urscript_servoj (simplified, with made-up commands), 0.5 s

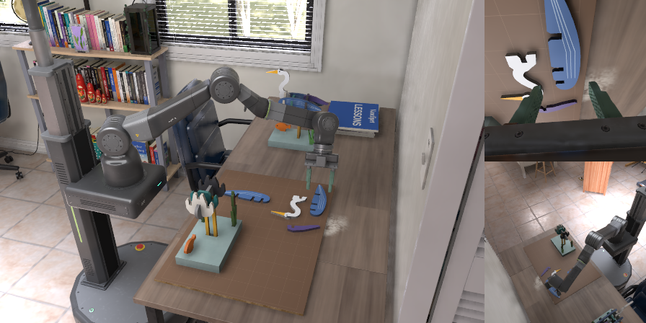R joints -20 73 34 -23 81 111, 780 101 82, 3 -41 -91, 100 6 1, 64. Torso joints 417. Base. Camera 946 -1159 952, -28 81 -52, 95 32 -3
servoj([-0.3438, 1.2679, 0.5907, -0.4090, 1.4128, 1.9452])
rq_move(106)
set_torso([0.417])
set_base([0.000, 0.000, 0.0000])

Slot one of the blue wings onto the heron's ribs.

servoj([-0.3405, 1.3149, 0.5330, -0.3997, 1.4469, 1.9831])
set_base([0.000, 0.000, 0.0001])
